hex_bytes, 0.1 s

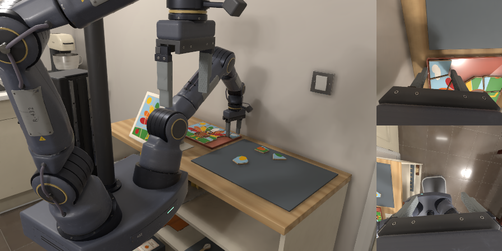R -1 133 528, 0 100 0, -55 0 -84, 110. L 233 560 1415, 0 100 0, -81 -1 -59, 58. Base. Camera 587, 1 35 94, 100 -2 0

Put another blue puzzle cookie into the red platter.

80080080080080080000082081D7C980B7FE7F2349800800800
